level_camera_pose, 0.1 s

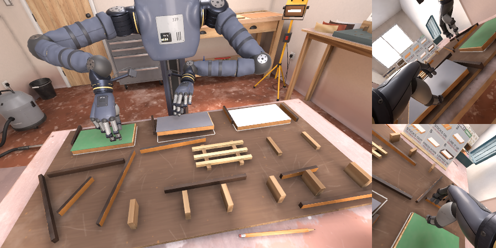R -263 378 444, 0 100 0, 14 0 -99, 38, tips 15 20 125, 24 74 126, 6 74 125, -10 40 66, -21 39 59. L -55 424 614, -11 88 -46, 21 47 86, 60, tips 15 -9 125, 24 -84 126, 7 -84 126, -10 -40 66, -21 -39 60. Base. Camera 482, -4 63 78, 100 6 0
R434595361500600500514500401038t500500500i500500500m500500500r500500500l500500500 L486606403489588454521547586060t500500500i500500500m500500500r500500500l500500500 B500500500

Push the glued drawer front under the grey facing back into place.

Rl500500499 L487609403489588454521547586060l500500499
